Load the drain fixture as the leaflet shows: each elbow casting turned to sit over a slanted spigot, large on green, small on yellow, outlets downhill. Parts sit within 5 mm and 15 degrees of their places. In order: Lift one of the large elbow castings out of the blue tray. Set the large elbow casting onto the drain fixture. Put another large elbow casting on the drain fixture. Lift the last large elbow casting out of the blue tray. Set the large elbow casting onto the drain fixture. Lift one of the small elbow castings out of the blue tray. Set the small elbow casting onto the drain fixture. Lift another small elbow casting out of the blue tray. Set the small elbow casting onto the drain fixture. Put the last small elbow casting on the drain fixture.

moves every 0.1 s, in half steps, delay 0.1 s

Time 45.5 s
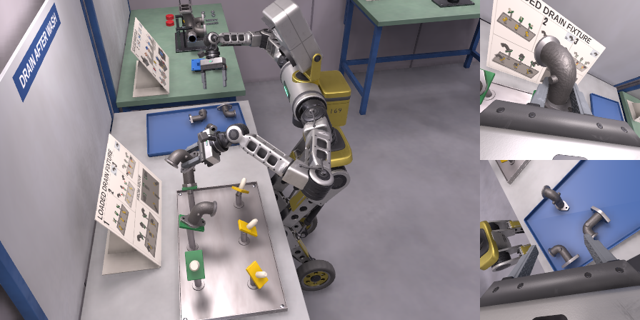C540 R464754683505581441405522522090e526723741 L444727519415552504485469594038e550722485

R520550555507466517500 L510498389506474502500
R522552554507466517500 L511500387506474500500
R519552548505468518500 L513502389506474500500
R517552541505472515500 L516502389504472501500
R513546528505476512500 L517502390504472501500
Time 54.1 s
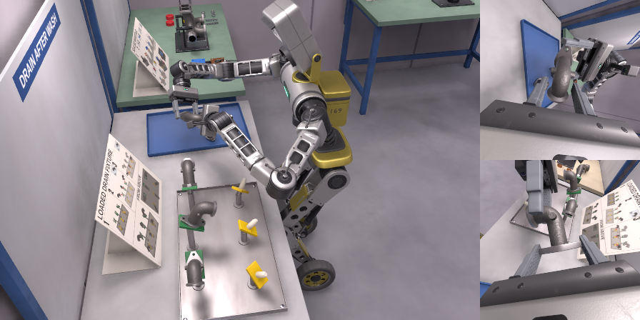C540 R441735592516553417420457457074e477735686 L453730587456544578514417555046e524731495

hold
L500500500500500500460
L500500500500500500460
L500500500500500500460
L500500500500500500490
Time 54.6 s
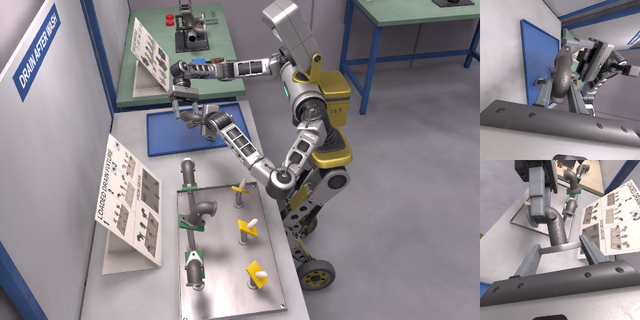C540 R441735592516553417420457457074e477735686 L453730587456544578514417555029e524731495

L500500500500500500490
L500500500500500500490
hold
R501498501
hold
hold
hold
R500498500500500500516
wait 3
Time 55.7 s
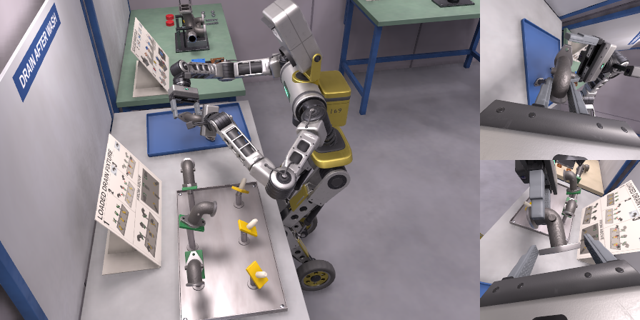C540 R441734592516553417420457457090e477734686 L453731587457545578513417555030e524731495

R499496510
R496486526
R492476546
R488468564503502500500
R490478584511506496512 L505492494500500500500
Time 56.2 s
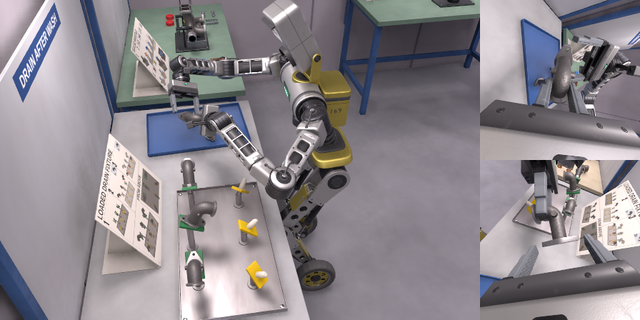C540 R440731599516553417420458457090e477733689 L453730587457545578514417555030e524731495

R492502600518508495500 L513482482494498500500
R495526608524510494500 L525476463489496501500
R497538609525512493500 L540478442484496500500
R499546606525512493500e531488562 L552486423482494500500
R499550603527512494500e533494556 L558494413480494498500
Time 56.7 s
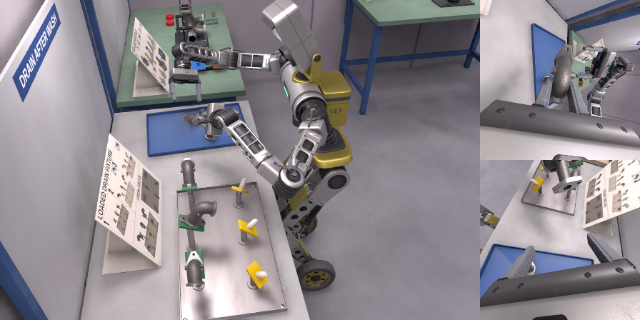C540 R438735627512567427414470458102e482730704 L460726578455552572511423563030e529727492

R499552603527512494500e533496550 L562500408477494499500
R499556603525512493500 L562506405476494497500
R501558602525512493500 L563508404476494497500
R502562600527512494500 L565510405477494499500
R502564598527512494500 L566512407476494500500
